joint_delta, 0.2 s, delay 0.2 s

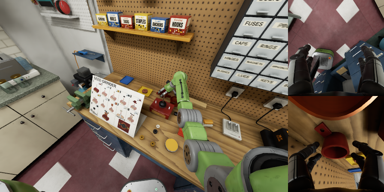R joints 12 41 27 35 48 -99 -99, 756 -259 39, 39 22 -89, -48 88 0, 86, tips 18 -51 147, 18 51 147, -18 50 146, -18 -50 146. L joints 78 7 86 21 118 151 -132, 180 668 99, 0 0 -100, 99 15 0, 126, tips 18 74 147, 18 -74 147, -18 -74 147, -18 74 147. Torso joints 677. Base. Head -6 44. Camera 115 -7 647, 71 -7 -70, -10 -99 0

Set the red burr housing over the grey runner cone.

R499502492499494512494490t500508500i500494500m500494500r500506500 B500500500
